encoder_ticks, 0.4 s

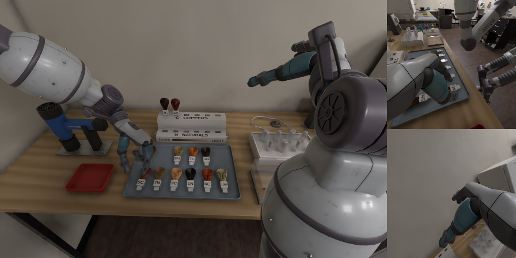R joints 62 -12 -17 139 -7 -89 60, 672 25 402, 62 68 -39, 79 -52 33, 119, tips 21 -14 152, 30 130 154, 6 130 155. L joints -9 126 -1 109 -9 55 100, 479 367 66, -51 -15 -85, -32 95 3, 18, tips 22 -31 153, 22 -85 155, 8 -54 93. Torso joints 399. Camera 226 36 540, 71 32 -63, 42 -91 0
2749,1912,1858,3626,1968,1039,2729,119,21,-14,152,30,130,154,6,130,155,1941,3479,2037,3286,1941,2679,3181,18,22,-31,153,22,-85,155,8,-54,93,399

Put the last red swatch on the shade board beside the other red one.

2749,1912,1858,3626,1967,1039,2729,119,21,-14,152,30,130,154,6,130,155,1910,3482,2055,3294,1947,2653,3181,18,22,-31,153,22,-85,154,9,-54,93,399
